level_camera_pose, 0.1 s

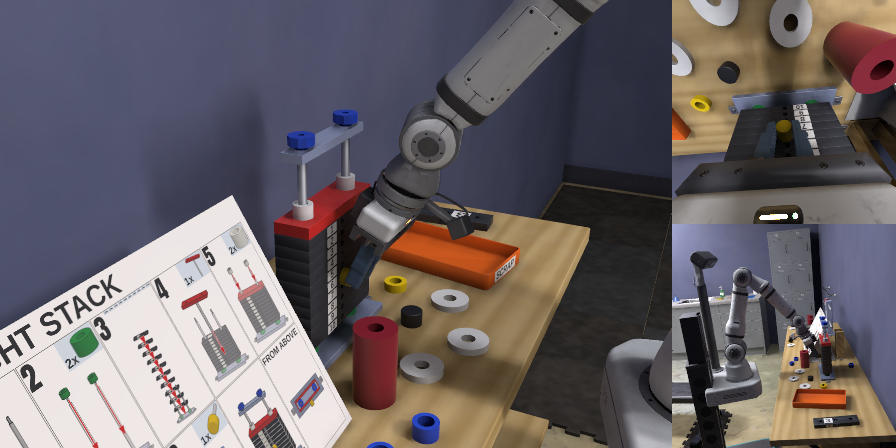R 31 446 889, -37 91 18, -46 0 -89, 22. Camera 1378, 0 39 92, 100 0 0
R508611472463591518454500411022

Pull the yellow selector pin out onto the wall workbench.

R509612473464591519454500411001
